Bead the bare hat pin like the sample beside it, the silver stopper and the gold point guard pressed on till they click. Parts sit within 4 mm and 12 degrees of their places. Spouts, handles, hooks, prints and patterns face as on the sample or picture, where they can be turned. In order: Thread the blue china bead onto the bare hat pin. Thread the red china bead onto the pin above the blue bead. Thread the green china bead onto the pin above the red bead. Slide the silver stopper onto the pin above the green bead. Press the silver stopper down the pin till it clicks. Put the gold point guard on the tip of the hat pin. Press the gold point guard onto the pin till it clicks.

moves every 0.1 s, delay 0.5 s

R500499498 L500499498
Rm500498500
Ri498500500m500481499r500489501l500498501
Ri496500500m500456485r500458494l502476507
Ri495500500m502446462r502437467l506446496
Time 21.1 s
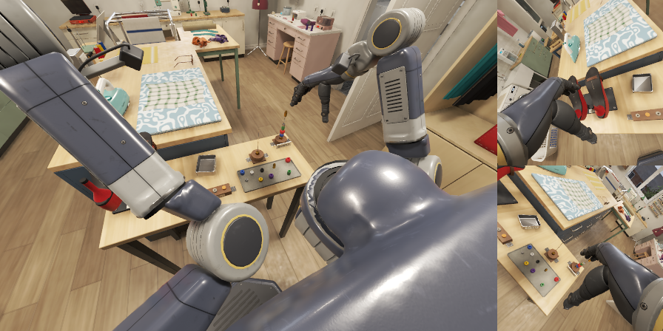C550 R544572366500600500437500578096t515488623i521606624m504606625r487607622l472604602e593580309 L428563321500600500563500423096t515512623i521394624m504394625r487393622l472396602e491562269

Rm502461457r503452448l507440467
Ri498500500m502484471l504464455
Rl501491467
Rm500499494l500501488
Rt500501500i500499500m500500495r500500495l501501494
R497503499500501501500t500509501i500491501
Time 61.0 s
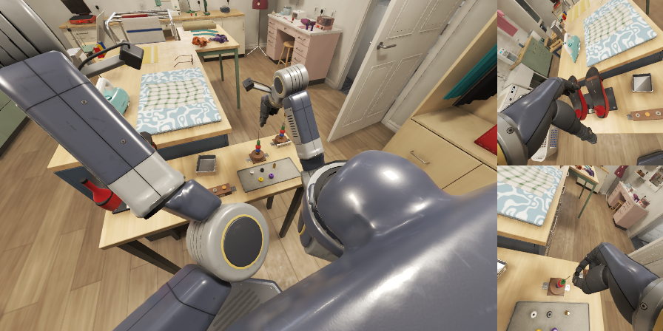C550 R512599388482598500498500600002t515534624i516557625m506545564r490542557l478541552e552609324 L428563321500600500563500423096t515512623i521394624m504394625r487393622l472396602e491562268

R495502498
R495504498
R496505498
R498505498
R499506498
R500507499
R500508499
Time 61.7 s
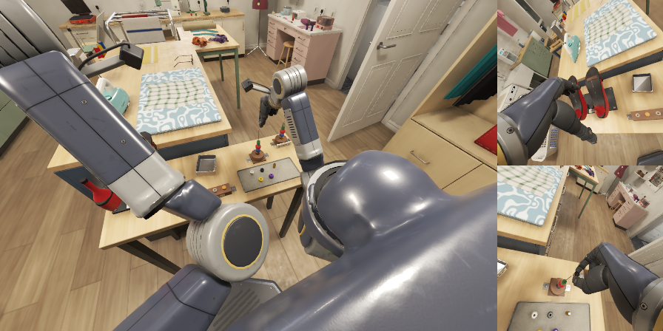C550 R511600388482598500498500600002t515534624i516557625m506545564r490542557l478541552e551610324 L428563321500600500563500423096t515512623i521394624m504394625r487393622l472396602e491562268

R500513498
R500519498
R500526499
R500529499
R500523499
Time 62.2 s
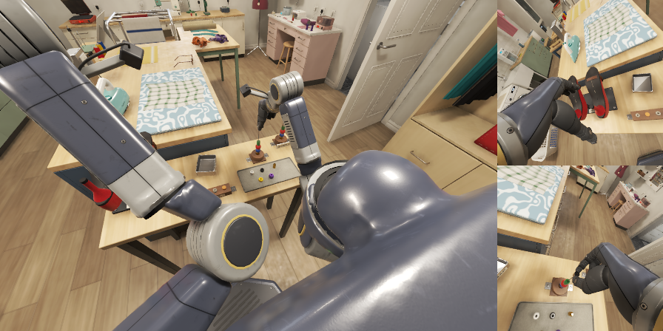C550 R510604388482598500498500600002t515534624i516557625m506545564r490542557l478541552e551612321 L428563321500600500563500423096t515512623i521394624m504394625r487393622l472396602e491562269

R500513499e502505491
R500505499
R500501498
hold
hold
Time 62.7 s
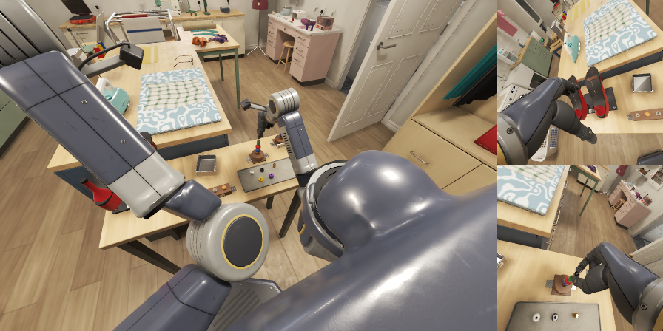C550 R510616388482598499498500600002t515534624i516557625m506545564r490542557l478541552e550619313 L428563321500600500563500423096t515512623i521394624m504394625r487393622l472396602e491562269

Rt501505499i501495499
R500498499t500502500i500498500
R501497499t500499500i500501500
R501497499t500498500i500502500
R502495498t500497499i500503499
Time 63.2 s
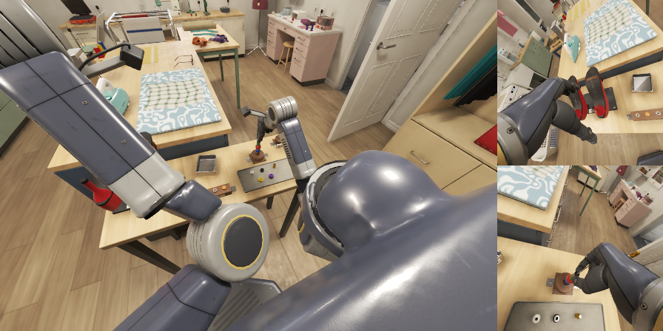C550 R510619388482598500498500600002t515534624i516557625m506545564r490542557l478541552e550620312 L428563321500600500563500423096t515512623i521394624m504394625r487393622l472396602e491562269

R503493498t500498500
R504492498t500499500i499503500m500500502r500500502l500500501
R504493498i499503500m500498504l501498503
Rm500499503r500498506l500499503
Rm500498505l501498503
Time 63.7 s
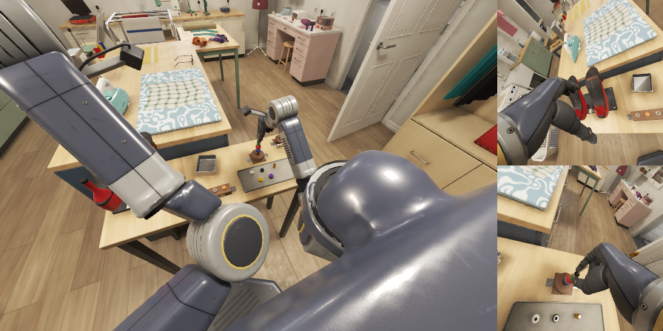C550 R510618388482598500498500600005t515532624i516559626m506545564r490542557l478541552e551620312 L428563321500600500563500423096t515512623i521394624m504394625r487393622l472396602e491562269

Rr500500503l501498503
Rm500499504r500500502l501499503
Rt500504500i500497500m500501504r500500503l500500503
R500498499i500496500
Rt500504500
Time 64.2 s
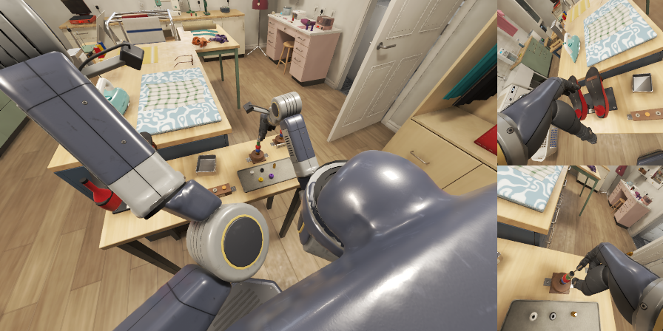C550 R512616388482598500498500600007t515530624i515563625m506543569r490540563l478540556e551619313 L428563321500600500563500423096t515512623i521394624m504394625r487393622l472396602e491562269

R500498498500499499500t500504500i500496500
R499499498t500504500i500496500
R498499499500500500500t500504500i500496500
R497499499t500504500i500496500
R496500498t500504500i501496500
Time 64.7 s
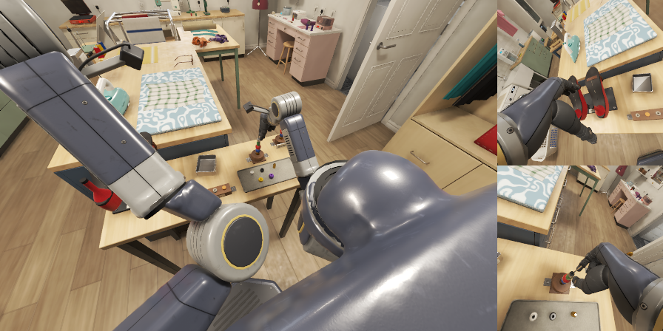C550 R512615388482598500498500600001t515535624i516559625m507543574r490540566l478539560e551619313 L428563321500600500563500423096t515512623i521394624m504394625r487393622l472396602e491562269

R495500498t500504500i501496500
R494501498t500502499i500497499l501500499
R495502499t501506498i501493498m500500498r500500497l501501498
R497506499t501504499i501496499m500500497l501500497
R498509498i501496499m500500497r500500497
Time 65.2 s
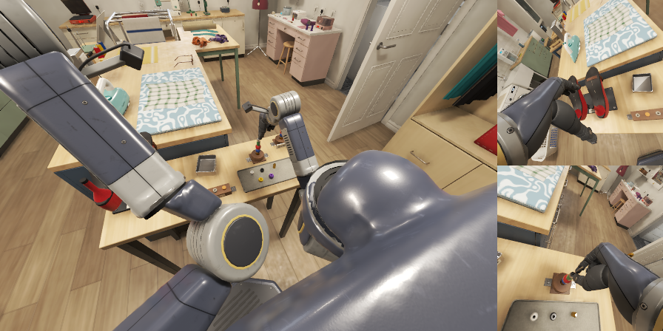C550 R511616388483598499498500600000t515540624i516554626m507543574r490540566l478539560e551618314 L428563321500600500563500423096t515512623i521394624m504394625r487393622l472396602e491562269

R498512498m500500497r500500497l500500498
R498516499t501503499i500495498m500500497
R498519499i501494498r500501498l500501498
R498522499t501503499i501492497m500500498r500501498
R498522499i501490497m500500498r500501498l500501498
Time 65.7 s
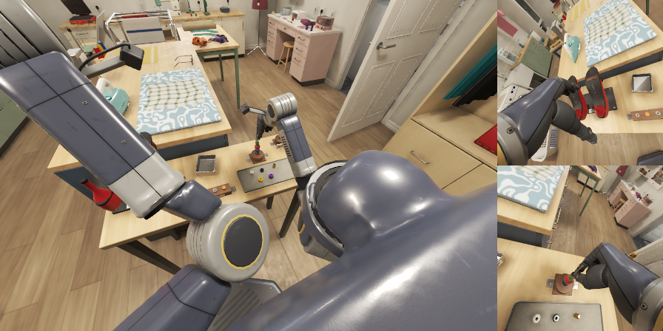C550 R509617388482598500498499600000t514544624i517552626m507543571r490540563l479539557e550619313 L428563321500600500563500423096t515512623i521394624m504394625r487393622l472396602e491562269

Rm500500497r500501498l500501498
R497522500m500501498r500501498
Rm500501498r500501498
R497521499i502490497l500500499
R498515500t500497501i501495498m500500501r500500501l501500501
